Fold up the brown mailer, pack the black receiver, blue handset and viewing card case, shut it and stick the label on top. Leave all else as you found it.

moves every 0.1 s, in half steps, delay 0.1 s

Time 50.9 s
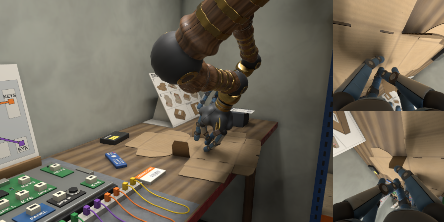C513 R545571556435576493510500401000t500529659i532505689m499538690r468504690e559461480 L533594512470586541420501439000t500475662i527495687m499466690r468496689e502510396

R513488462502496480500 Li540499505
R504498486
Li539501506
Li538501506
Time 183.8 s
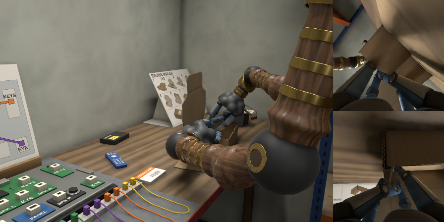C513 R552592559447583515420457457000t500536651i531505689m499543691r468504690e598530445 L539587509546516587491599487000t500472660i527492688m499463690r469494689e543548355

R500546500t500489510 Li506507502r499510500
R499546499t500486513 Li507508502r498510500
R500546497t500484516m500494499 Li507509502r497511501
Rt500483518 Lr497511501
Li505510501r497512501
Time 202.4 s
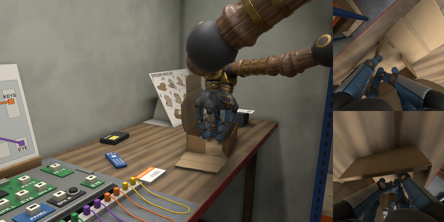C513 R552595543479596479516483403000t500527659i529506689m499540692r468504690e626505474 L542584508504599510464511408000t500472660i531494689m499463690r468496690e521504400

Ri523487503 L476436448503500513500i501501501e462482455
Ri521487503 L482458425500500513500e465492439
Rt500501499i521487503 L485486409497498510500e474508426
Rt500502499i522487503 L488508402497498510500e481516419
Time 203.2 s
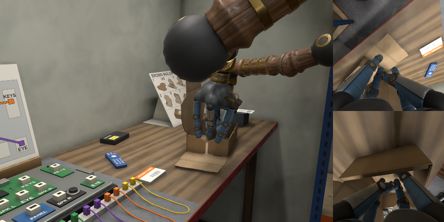C513 R552595543479596480516483403000t500527659i530506690m499540692r468504690e626505474 L532575472488599511463506407000t500472660i532495690m499463690r468496689e509505368

L497508451
Ri524486502 L500504487
Ri524487502
Ri523487502
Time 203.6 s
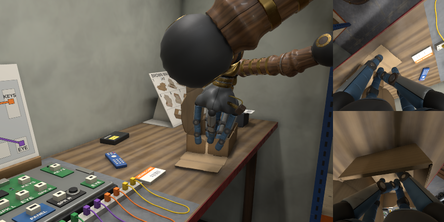C513 R552595543478595480516483403000t500527659i530505690m499540692r468504690e626505474 L531576463485598511463505407000t500472660i532495690m499463690r468496689e508506357

Rt500501499i524487502
Rt500501498 L501500498
Ri525487502m500498499 L484512482495500496500
Ri526487502 L461528459489500488500
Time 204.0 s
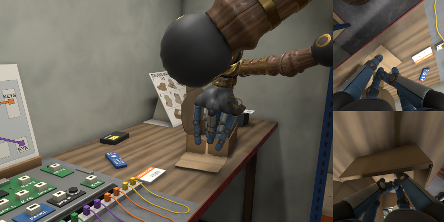C513 R552595543478595479516483403000t500527659i530505690m499540692r468504690e626505474 L531577462486599510463504407000t500472660i532495690m499463690r468496689e508506357

Rt500501499i526487501 L450540450487500484500
Rt500502498i525487501m500497499 L455544454489500485500
Rt500501499i524487501 L470548470491500489500
Rt500501498i519487501 L487552487491500495500
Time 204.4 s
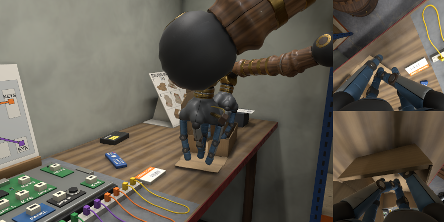C513 R552595542479595480516483403000t500525660i532505687m498539691r468504690e626505474 L521586452496600501463500407000t500472660i532495690m499463690r468496690e508506350

Ri520487502m501499499 L500550500492500501500
Rm500499499 L505540504495500503500
Rt500501499i519487505m500500499 L505524504497500503500
Rm500500498
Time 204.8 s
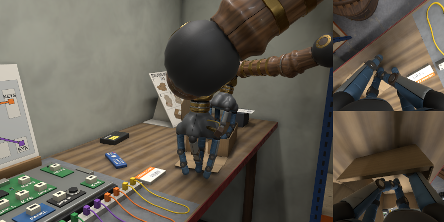C513 R552596542478595479516482403000t500524660i533505685m499538691r468504690e626505474 L520596452497600496463495407000t500472660i532495690m499463690r468496689e510508352

Rt500500499i519487506
Rm500503499 L500500500m500503500
Rt500501500i518487505m500501499
Rt500502500i518487505m500497499 Lm500505499
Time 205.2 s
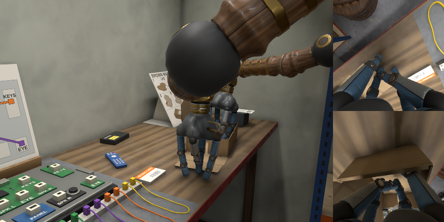C513 R552596542478595479516483403000t500525659i532505687m499538690r468504690e626505474 L520597452497600496463495407000t500472660i532495690m499464691r468496690e510509353

L503500503t500498498m500507499
Rt500502500m501496500 L507500511m500507498
Rt500502499i517487504m501496500 L509500518t500499499
Rt500502499i519487504m500496500 L508500515t500499499m500507498
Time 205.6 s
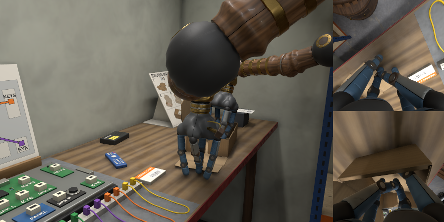C513 R552595543478595480516483403000t500527659i531505688m499535689r468504690e626505474 L521597453497600496463495407000t500473661i532495690m499465690r468496690e510509354

Rt500502499i518487504m500495499 L505500509503500500500m500503499e498496506
Ri518487504m500499500 L502500501512500495500t500500499m500501499
Ri521487504 L500498497522500492500t500500499
Ri522486503 L499496494526500491500t500497496m500502499
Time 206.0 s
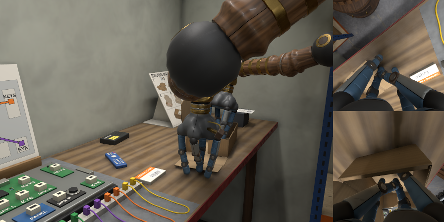C513 R552595543479595479516483403000t500528659i530505689m499534690r468504690e626505474 L522597455499600502463501407000t500473661i532495690m499467689r468496690e510509353

Rt500501499i523487503m500499500 L501496496526500488500t500497497m500501500
L501494498525502489500m500504499
Rm500499500 L500488500525502492500m500504499
Rm500499500 L502484504522500492500
